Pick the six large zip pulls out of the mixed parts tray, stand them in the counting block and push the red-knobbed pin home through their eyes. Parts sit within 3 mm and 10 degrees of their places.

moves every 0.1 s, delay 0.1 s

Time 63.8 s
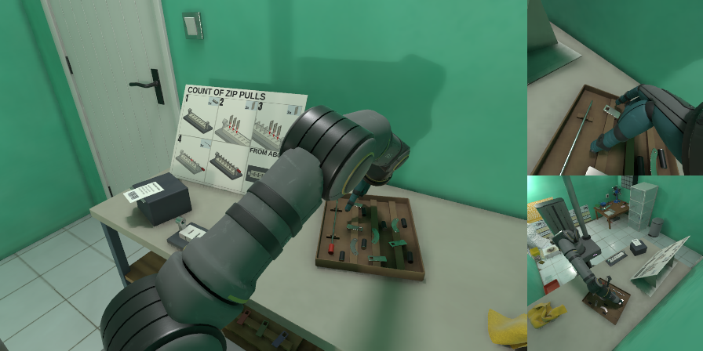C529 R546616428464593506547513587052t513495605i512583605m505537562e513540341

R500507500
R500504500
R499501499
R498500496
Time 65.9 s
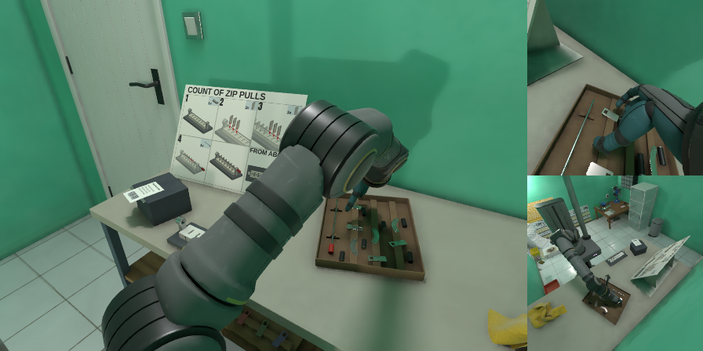C529 R546615428467594511547507588036t513505599i513570594m505537562e514538338

R505503510506500496500t501510494i501490499
R504506506504500497500t501509497i501490500
R502509504t501508499i501495500
R501509501501500499500i500499500
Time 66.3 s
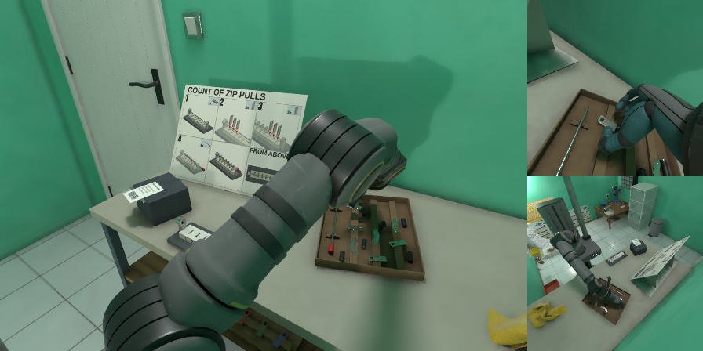C529 R547617432470594517547499588019t514516591i514559592m505537562e515541338

R500506501t499500500i500498499m500500499
Rt499496500i500498500m500500501
Rt500501500
Rt501504500m500500501
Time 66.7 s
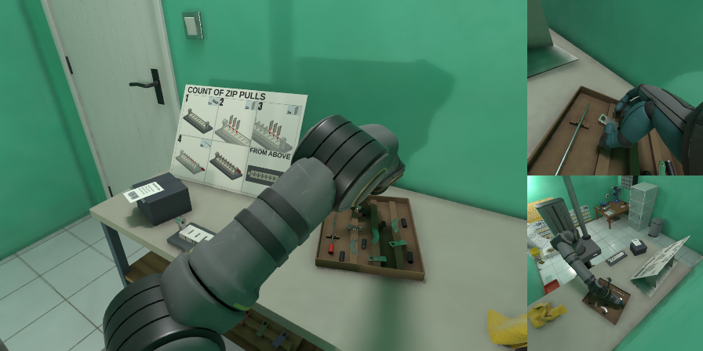C529 R547619432471594518547498588016t513518590i514557591m505537562e516542338

Rt501504500
hold
R501501499t500502499i501497499m500500499
R500506499501499501500t499500500i500499500
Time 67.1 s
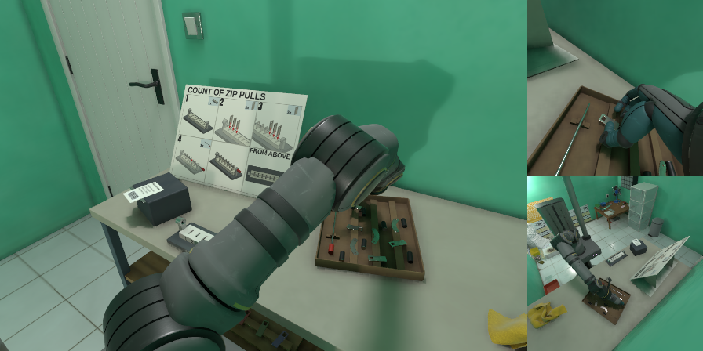C529 R547619432471594518547498588013t514521590i514556592m505536563e516542338

R500511499501498501500t500502499i500497499
R499512499t500501500i499502500
R500509500
Rm500500501
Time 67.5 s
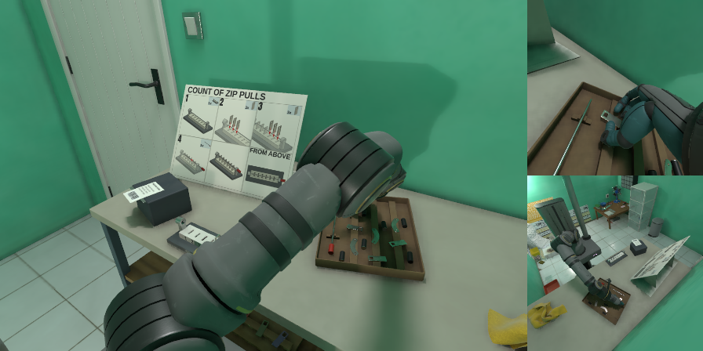C529 R547623432470594518546498589010t514522590i515555591m505536562e518544338

hold
Rt500500501
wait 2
Rt500505500i500496500
hold
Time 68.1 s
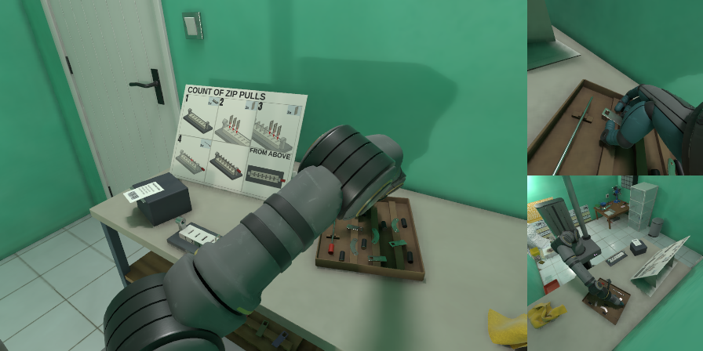C529 R547623432470594518546498589010t515523590i514556591m505536563e518545338

Ri500496500
Ri501495500
hold
Ri501495500
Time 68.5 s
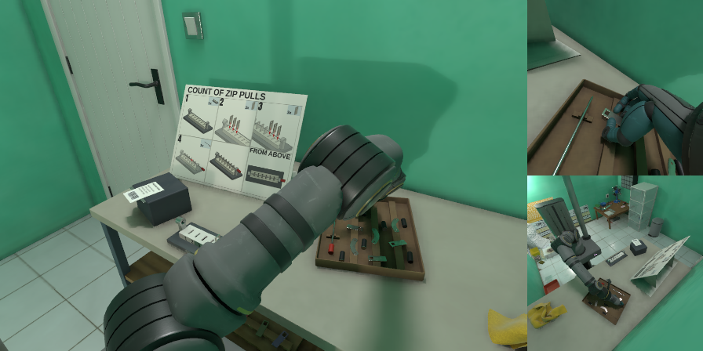C529 R547623432470594518546498589004t515527590i515551592m506536563e518545338

Rt500498500i500499500
Rt500501499i500497498m500500498
Rt500504498i500495497m500500497
Rt500505498i501495497
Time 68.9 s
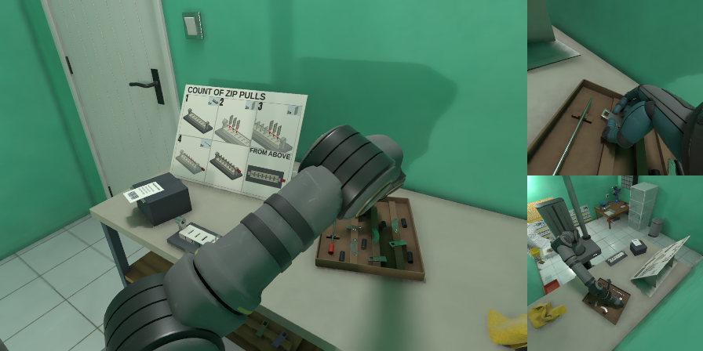C529 R547623432470594518546498589004t515526590i515550591m506536561e518545338

Rt500506498i501493497m500500497
Rt500505499i501495498m500500497
Rt500503499i500497499
Ri501496498m500500497
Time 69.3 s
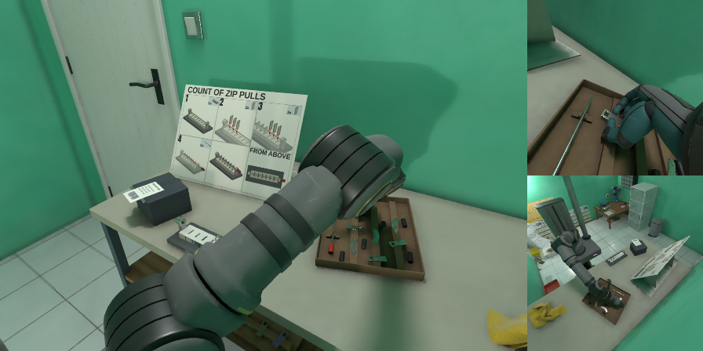C529 R547623432470594518546498589004t515527590i515550592m506537558e518545338

R500499500t500504499
R500497500t500503499m500500498
R500492500i500497498m500501499
R500485499
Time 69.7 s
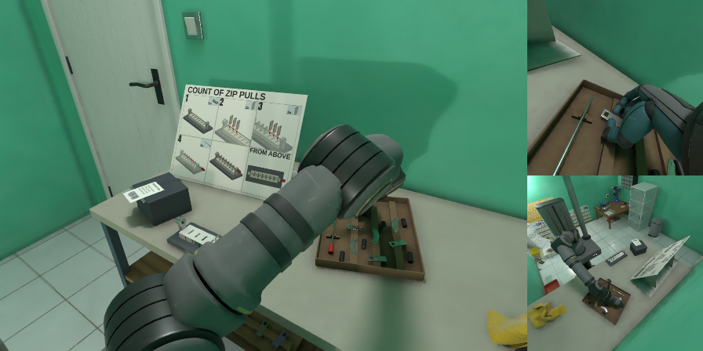C529 R547622432470594518546498589004t515526590i515550592m506537555e518544338

R500485499
hold
R500496500
hold
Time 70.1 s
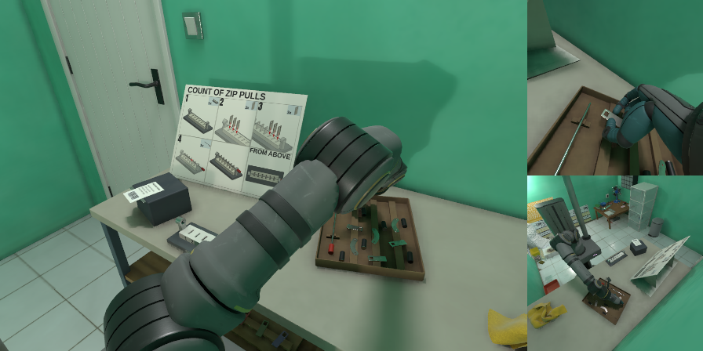C529 R547619432470594518546498589004t515526590i515550591m506537555e517542338

hold
hold
R494492498500496500500
R485484496500490500500
R469481491500481500500
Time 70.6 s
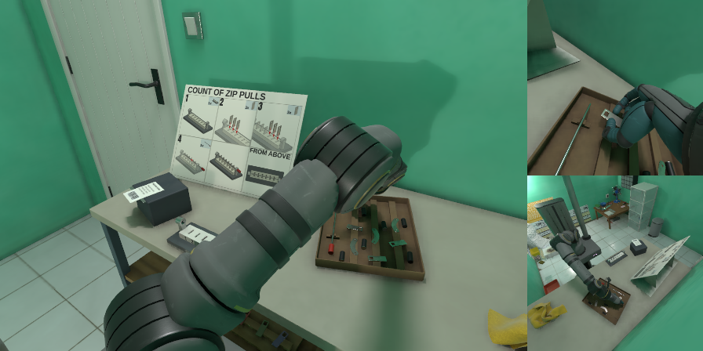C529 R547618432470594517545498589004t515526590i515550591m506537555e516541337

R453484486499473500500
R442490480499468500500t501504498i501496498
R436495475499467500500t501505498i501495498m500500499
R436502472500467500500t501506497m500500498
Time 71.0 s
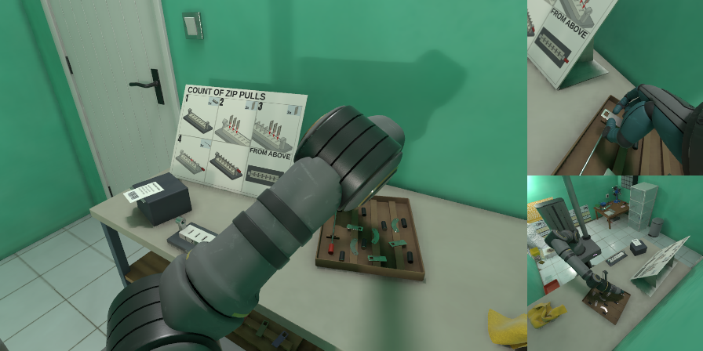C529 R532612426467594507517498599004t515526590i515550591m506537555e516537331

R438507471499467501500i501494497
R447514473499469501500t500507497i501493497
R457519477499472501500
R470524482500478500500t500508497
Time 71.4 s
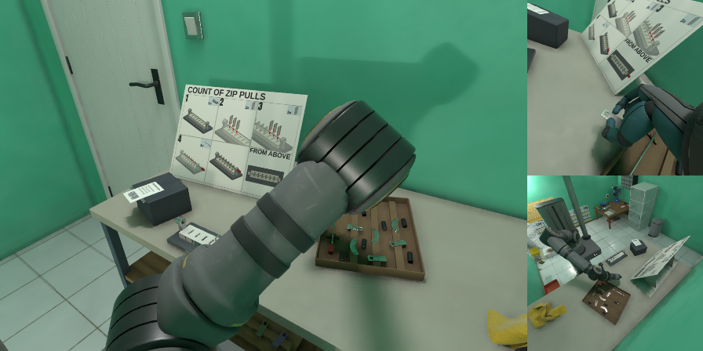C529 R508615413467594492472499596004t515526590i515550592m506537553e518535326

R481526488500485500500
R490523493500492500500t500506498i501495498m500500499
R495518497t500504498i501496498m500501500
R499510499m500500501
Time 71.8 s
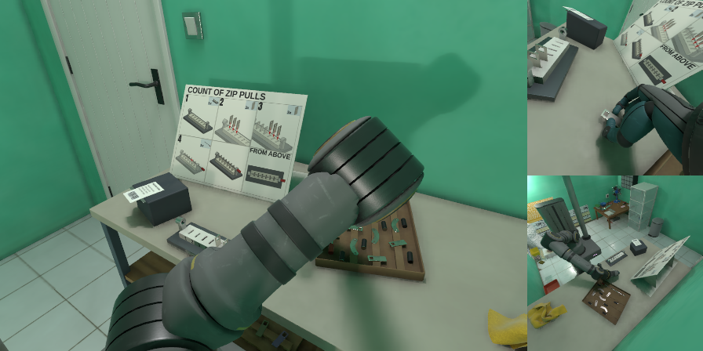C529 R501624408469594486455498589004t515527591i515550592m506537553e520540327

R500504500
Rm500499502
hold
hold
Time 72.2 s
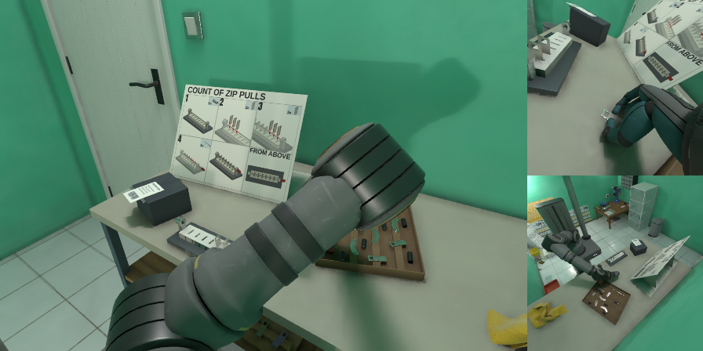C529 R501626408469594486455498589004t515527591i515550592m506537555e520540328

Rt500502499i500498499
R501498500t500501500i500499500m500500499
Rt500499500i500501500
R500496500t500498500i500502500
R500494500t500497500i500503500
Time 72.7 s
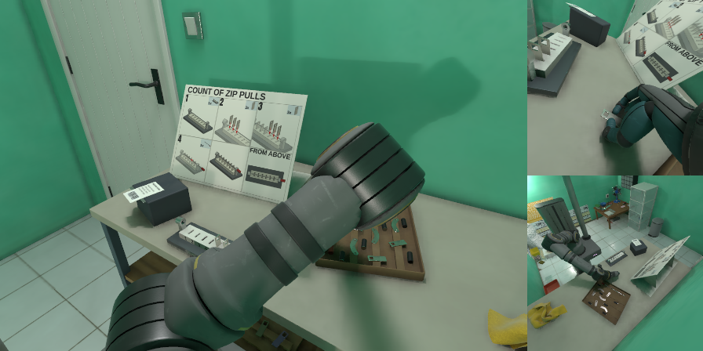C529 R501625408469594486455499589004t515526591i515550592m506537554e520540328

R500489500499501500500t499495500i499506500m500500503
R499483503499506501500t500497500m500500505
R497477507499513502500i499504499m500499506
R494478513497523504500m500500505
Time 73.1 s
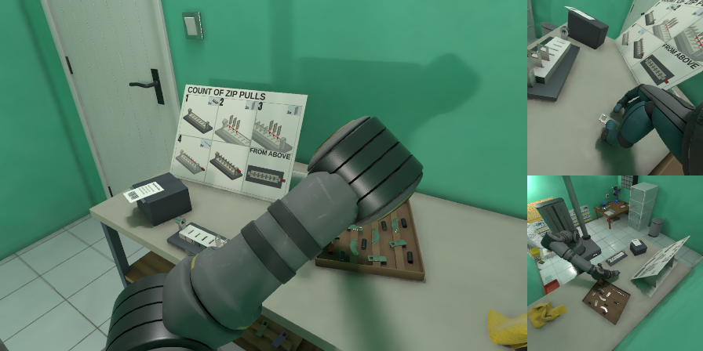C529 R501621409468594487459499591011t514522591i514556592m506537557e518536326

R491482519494530505500
R486488524490533507500m500500502
R483492525488533507500
R483496524487532506500
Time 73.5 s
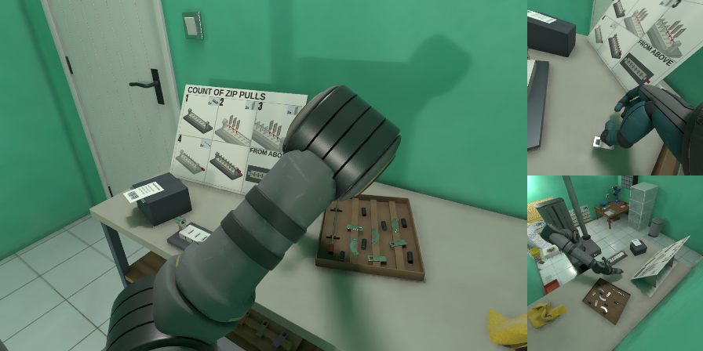C529 R496615416458590491495507600012t515522591i514557591m506536562e509528330

R485498521487531504500
R489499518489530501500
R492499515491530499500
R496499510495530497500
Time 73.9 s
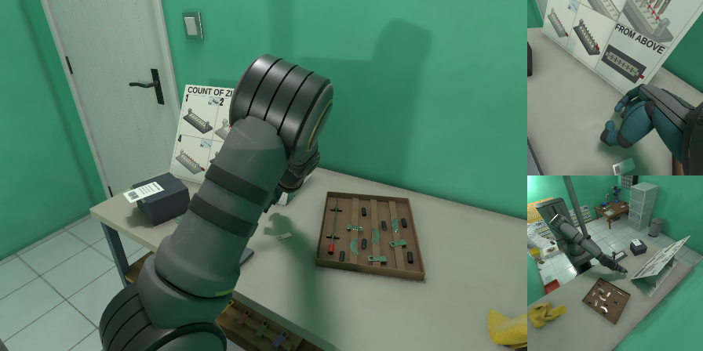C529 R490614424452588495533523592011t515522591i514557591m506536562e494522338

R500499507497529495500
R503499503499527495500
R504499502500526495500
R505499500501526495500
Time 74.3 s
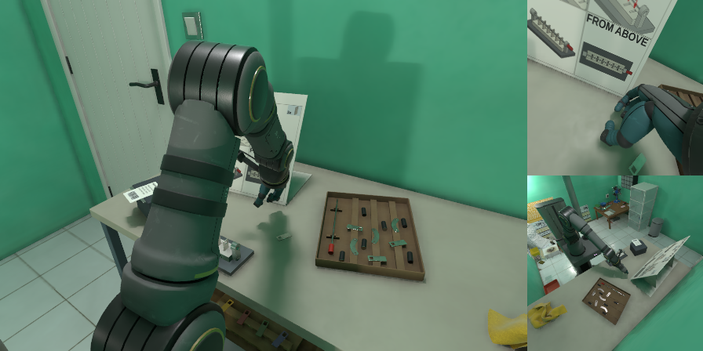C529 R490614426457590508564524573011t515522591i514557591m506536562e479518341

R505500498502525494500
R506500497503526494500
R507501495503527494500
R509501494503529494500
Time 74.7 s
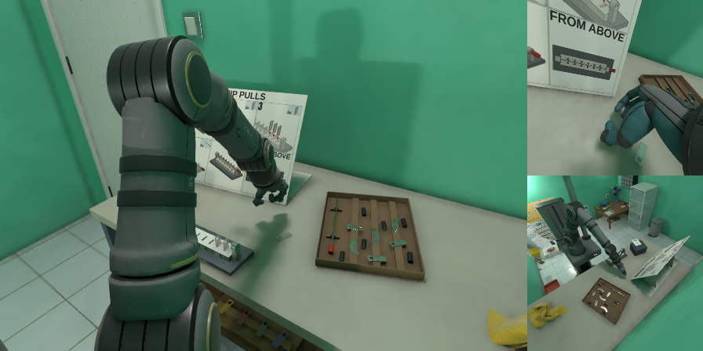C529 R492614427468592524586517548011t515522591i514557591m506536562e462519343

R510501491504532493500
R510500490505534492500
R510500488505536492500
R510500486506537492500
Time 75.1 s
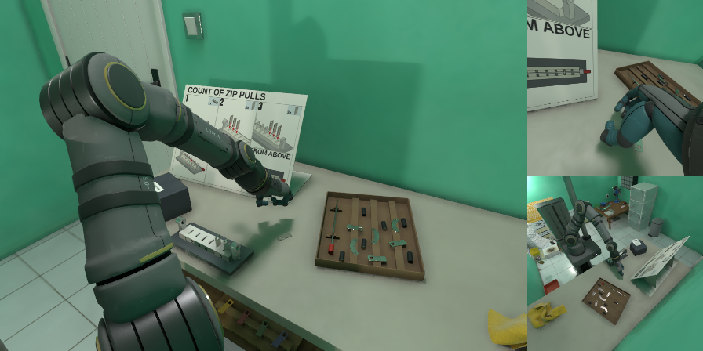C529 R496614424488592538599508511011t515522591i514557591m506536562e441527345

R509501485506538492500
R508503483506538492500
R507504482506538493500
R506505481506538494500
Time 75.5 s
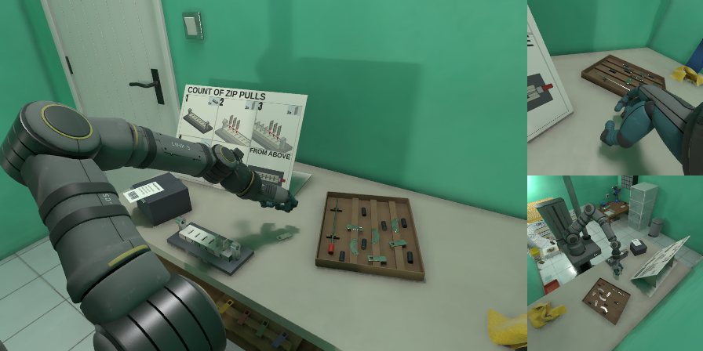C529 R500614419517587546593501464011t515522591i514557591m506536562e426541347

R504506482505537494500
R501507483504535495500
R500508485503532496500
R499508487503528497500
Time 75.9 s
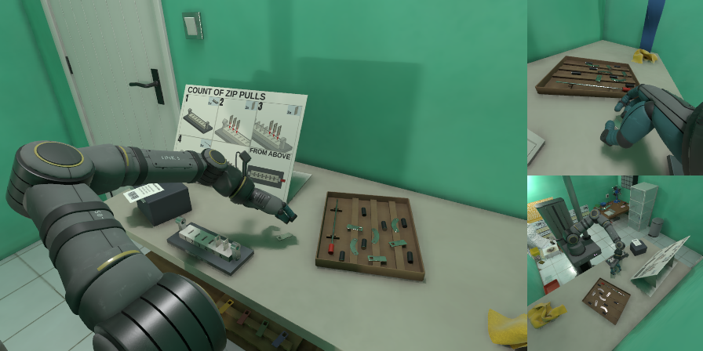C529 R502615413542582538568499426011t515522591i514557591m506536562e423552351

R498510490502523498500
R498513493501515499500
R500515496
R501511498500503500500
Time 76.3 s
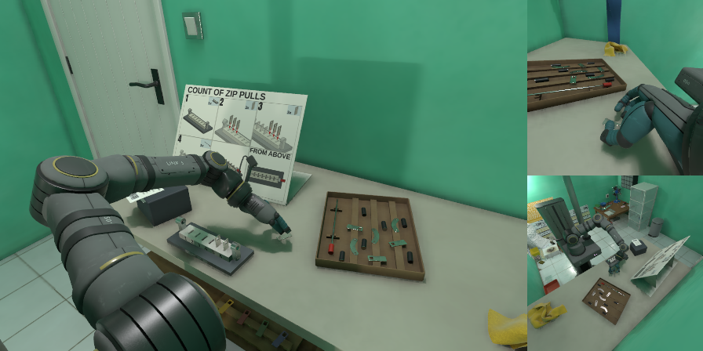C529 R502619409553580528547500412011t515522591i514557591m506536562e425557354

hold
R501501499
hold
hold
R502506500500499500500
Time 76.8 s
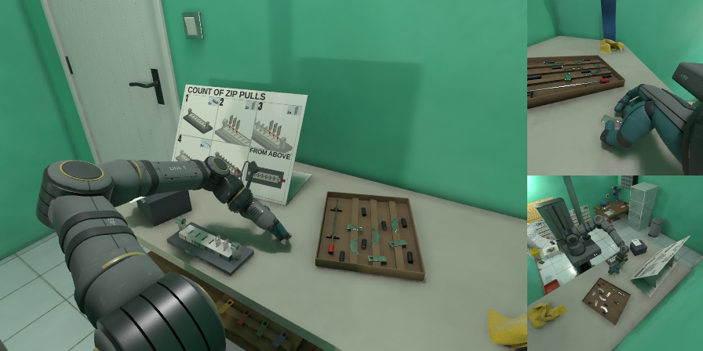C529 R502622409554580527544500410011t515522591i514557591m506536562e425559355

R502511500499498500500
R502512500
R501509500
R501505500
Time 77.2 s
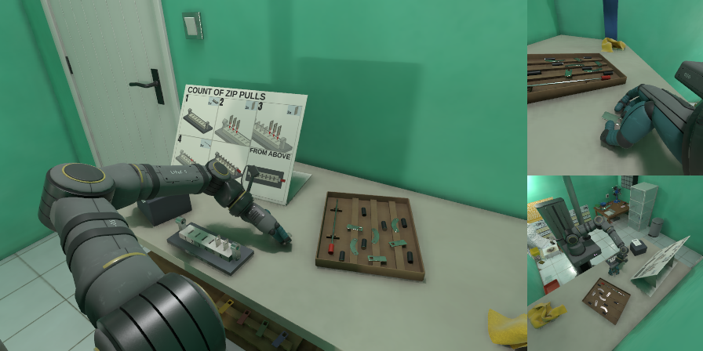C529 R502625409554580527546499411011t515522591i514557591m506536562e425561356

hold
Rt499500500
Ri500500501
hold
Rt499503501i500498501
Rt499505501i500496501
Rt499505500
Ri500495500
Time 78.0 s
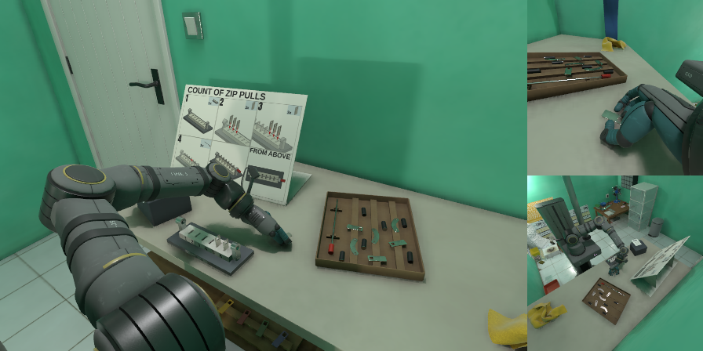C529 R502625409554580527546499411008t515524591i515554591m506536562e425561356

Ri500495500
hold
Rt499502500i500496500
R501500500t499499500i500499500
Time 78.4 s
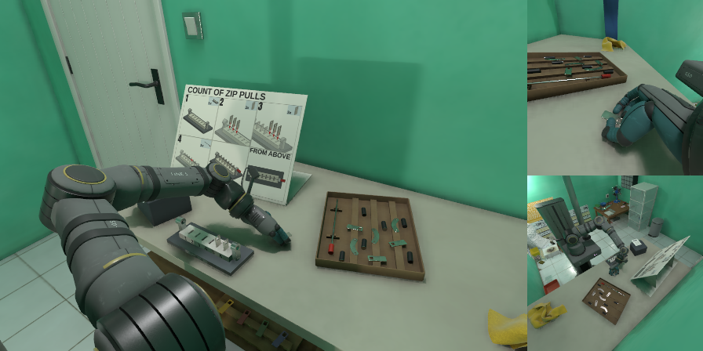C529 R502625409554580527546499411004t515527590i515550592m506536562e425561356

R501497500t500502498i501497498m500500499
R501492500t500504497i501495497m500500497
R501488500
R500490500t500504499i500496499m500500497
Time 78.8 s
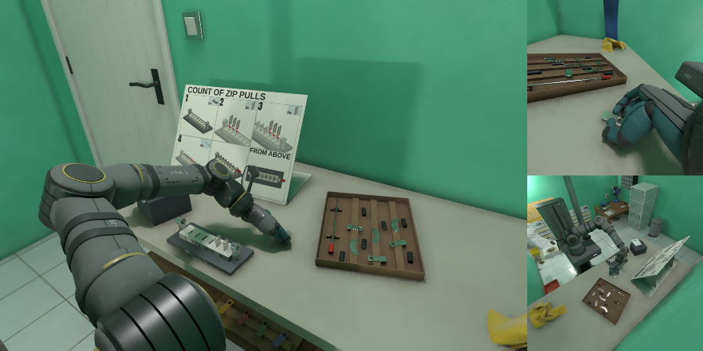C529 R502624409554580527546499411004t515526590i515550591m506536560e425560356

Rt500503499i500497499m500500497
R501499499
Rm500500498
Rm500501498
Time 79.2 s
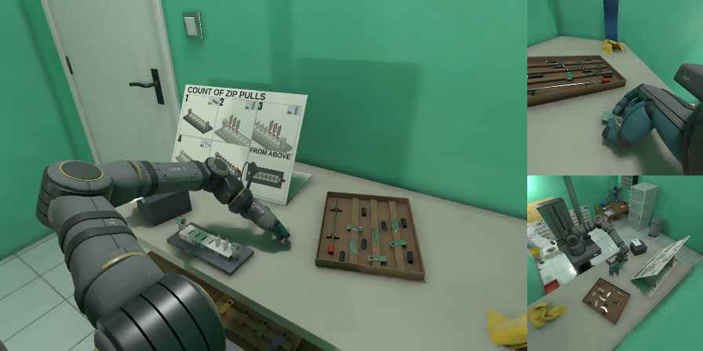C529 R502622409554580527546499411004t515526590i515550592m506536557e425559355

hold
hold
hold
R502500500
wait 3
R498486500500499500500
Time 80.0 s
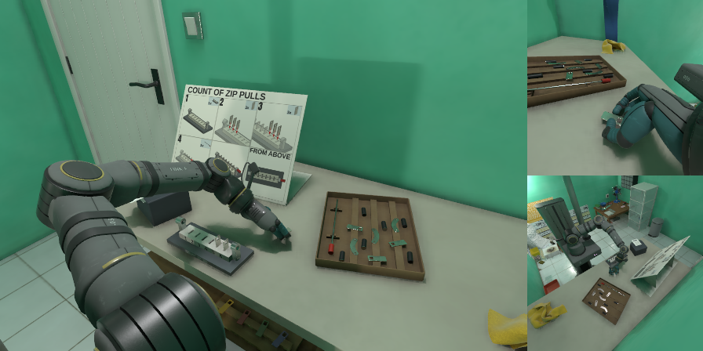C529 R502622409554580527546499411004t515526590i515550592m506537555e425559355

R496473501498498501500
R492460502489492502500
R490456504479486503500
R489461507472483504500t501503499
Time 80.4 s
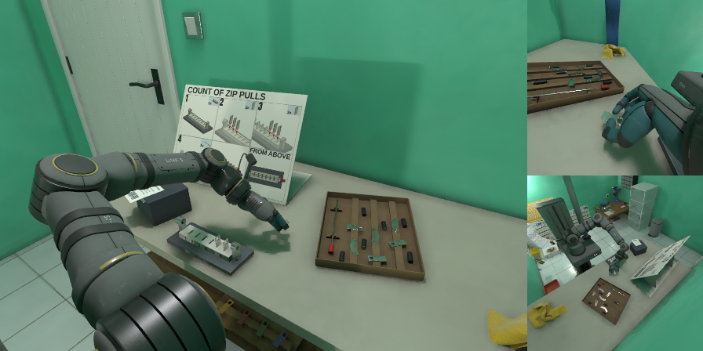C529 R500612409551583524552493415004t515526590i515550592m506537555e425552353

R489470509469483504500t501504499i501496498
R489480510468484506500t501505498i501495498m500500499
R488488510467485507500m500500498
R487493509468486508500
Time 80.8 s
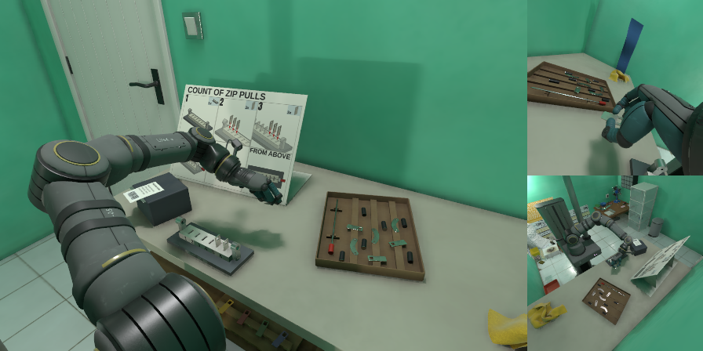C529 R495602411545589503567468433004t515526590i515549592m506537555e427550354

R485497508468485509500t500503499i500497499
R483499505470482510500m500500501
R482500501472480511500
R479499497475477512500
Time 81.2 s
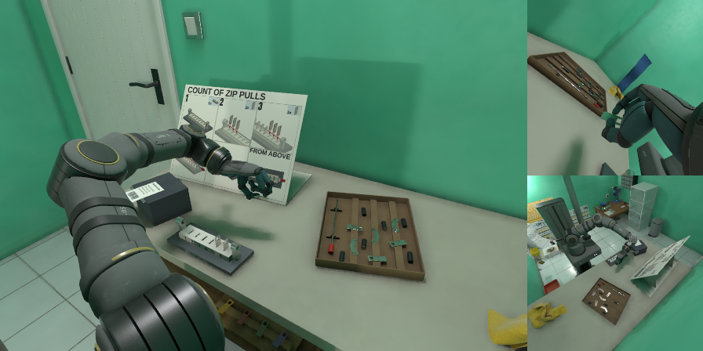C529 R489601413539588471583453470004t515526590i515549592m506537554e431551357

R478499493477475511500
R476499491479472511500i501497498
R475500488480471510500t500504498i501496497
R474500487481470509500t500505498m500500499
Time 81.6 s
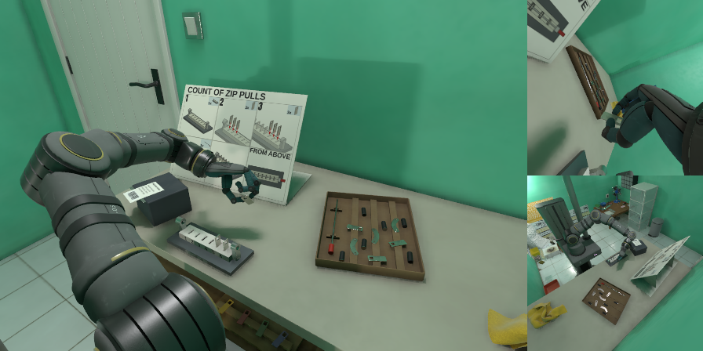C529 R480600409540582458592462512004t515526591i515549592m506537555e426543348

R473501486482470507500i501495497
R473502485482470506500t500507497i501494497
R473505485481470506500m500500499
R476508487481473505500
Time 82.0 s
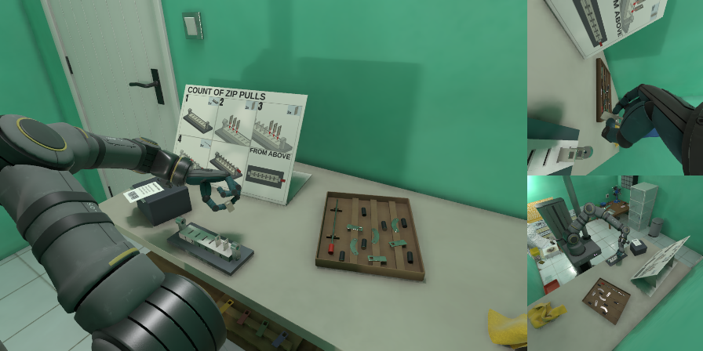C529 R472600404549576456583475549004t515526591i515549591m506537554e424536339

R479511489482476504500
R482516492485482503500t500505498i500496498
R486520494489488502500t500504499i500497499m500500501
R491521497493494501500
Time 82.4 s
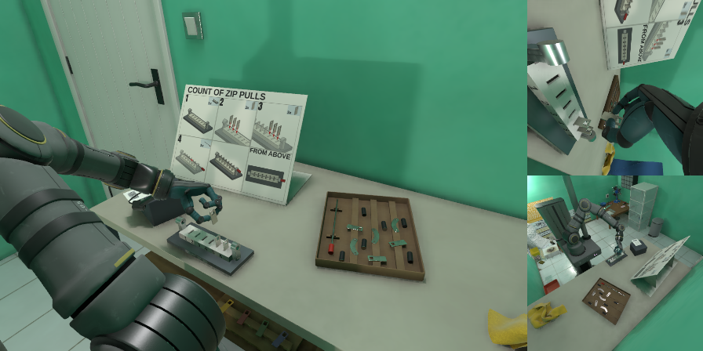C529 R463605399560567457562495578004t515526591i515549591m506537553e424531332

R496519498m500500502
R499512499
R501506500
hold
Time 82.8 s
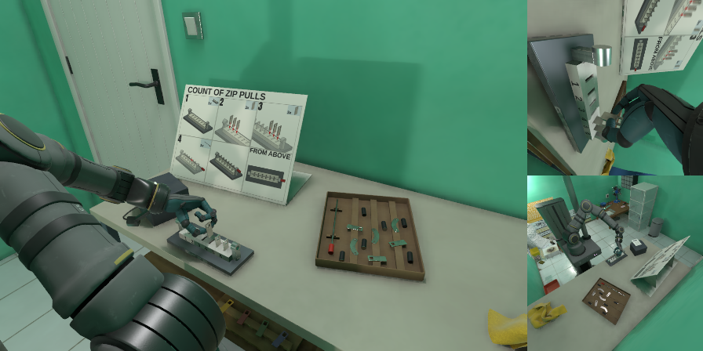C529 R461611398562565456559498581004t515526591i515550592m506537555e422533333

R501500500
R501500500
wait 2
R501504500500500503500
R500507500499499506500
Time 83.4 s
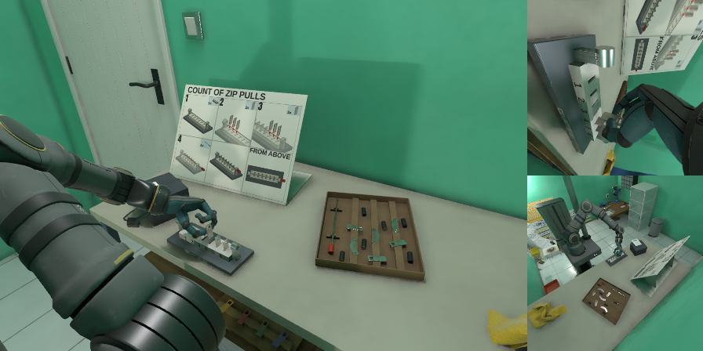C529 R461612399562565456559498580004t515526591i515550592m506537555e422533333

R501509500
R501509500
R501509499
R501508500
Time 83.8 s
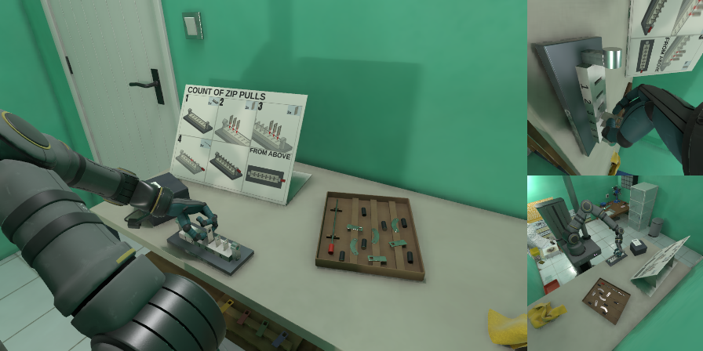C529 R461615399559568456559502581004t515526591i515550592m506537555e423534334

R501505500
hold
hold
hold
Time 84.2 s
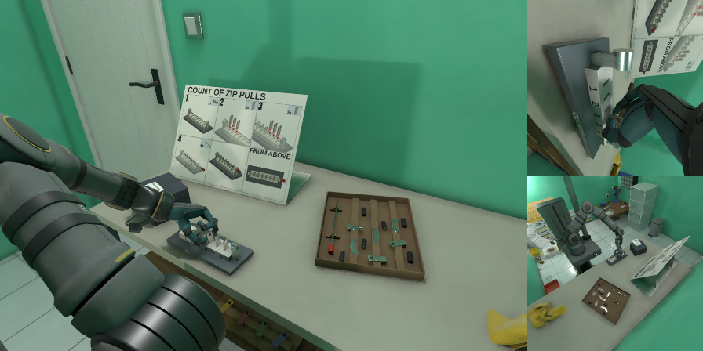C529 R461617399559568456559502581004t515526591i515550592m506537555e422534335

Rt500502499i500498499
R501498500t500501500i500499500
R501496500t500499500i500501500
R501493500t500498500i500502500
R501488500t500497500i500503500
R503482500500501500500t499495500i499506500m500500502
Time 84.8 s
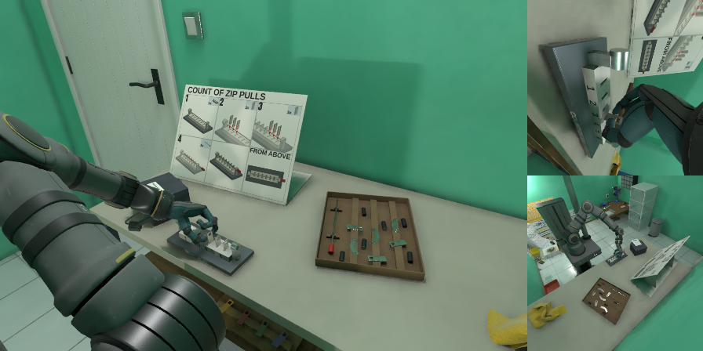C529 R461615399559568456559502581006t515526591i515551592m506537555e423533334

R509474499503503500500t499497500m500499504
R517469498506507498500m500500505
R528467498513514496500m500500505
R536469497520522494500
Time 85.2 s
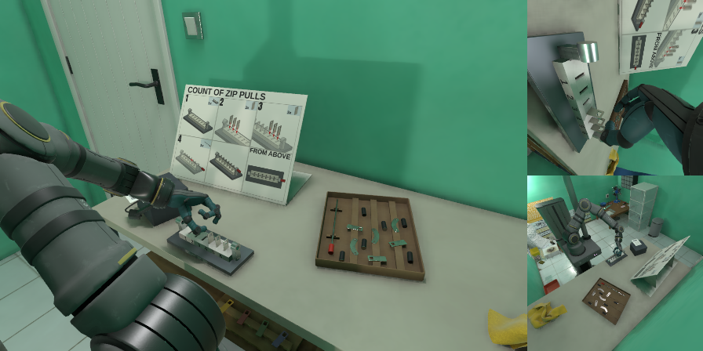C529 R465606398557570456563497577011t514522591i514556592m506537559e426528331

R543473497524526493500e498501500
R548477495525527493500e497505504
R553482495525527492500e498507509
R556485494525527492500m499500501e501509514
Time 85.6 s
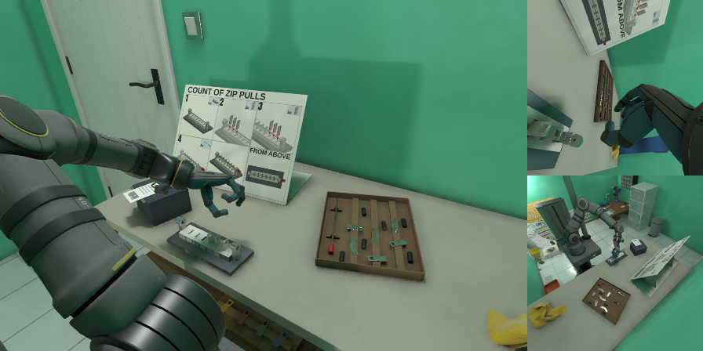C529 R480596398548579462583473549012t514522591i514556592m506537562e426529333

R559489494525527492500
R561492494525526493500
R563495493525526492500
R563497493525526492500
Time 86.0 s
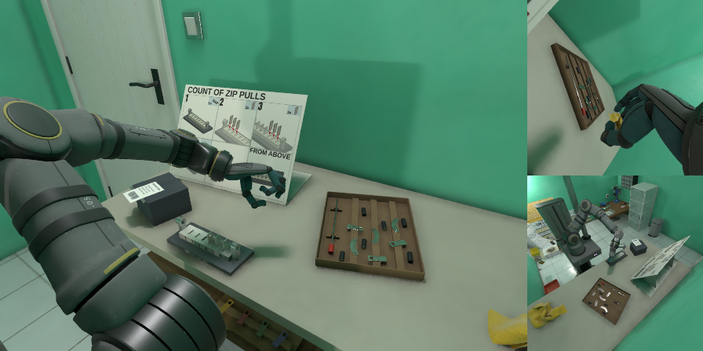C529 R502593397543586473590457506012t514522591i514556592m505537562e428533341

R563500493526527492500
R563503493526527493500
R562506493526527493500
R560509493525526493500
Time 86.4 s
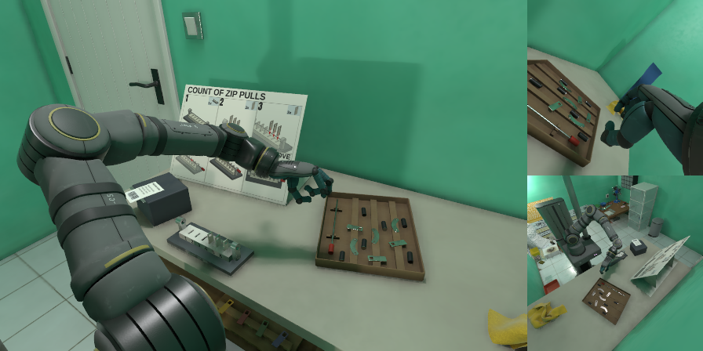C529 R525593396543589487580455460012t514522591i514556592m505537562e436540354

R557513494525526492500
R554516495525526492500
R549521496526526493500
R545525497525526493500
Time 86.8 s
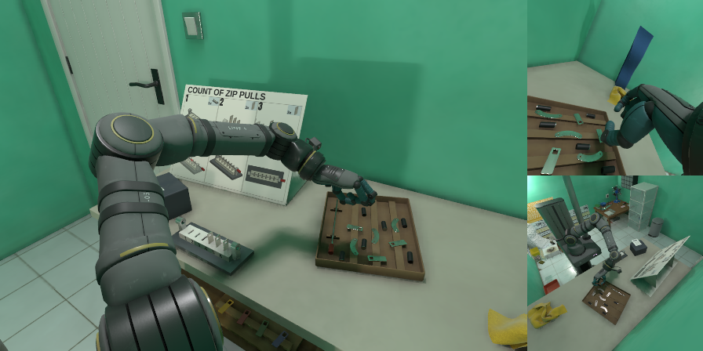C529 R546598396549587500556469424012t514522591i514556592m505537562e451548365

R538529498524524493500
R532530498522522494500
R524530499518517495500
R519530499513513497500
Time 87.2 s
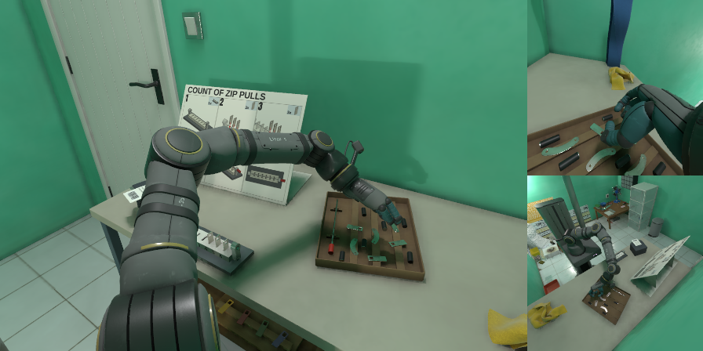C529 R560609396557582510528492404012t514522591i514556592m505537562e464556370

R513526499
R508521499
R504512499501500500500
hold
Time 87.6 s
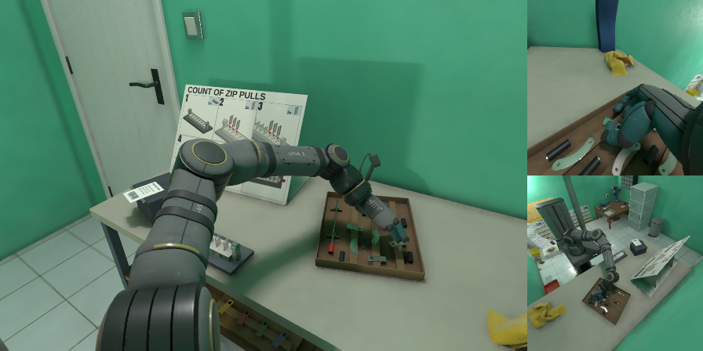C529 R564618396559580511519500402012t514522591i514556592m505537562e469561372

hold
R500500500
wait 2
R499501498
R498503496
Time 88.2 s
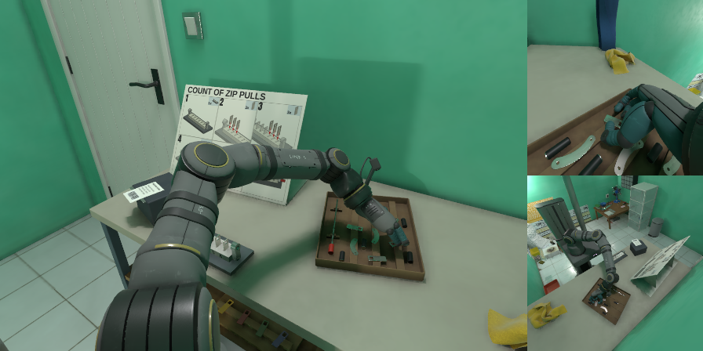C529 R564619396559580512520500402012t514522591i514556592m505537562e469561372

R498507496
R499510498
R500510499499500500500
R500508500
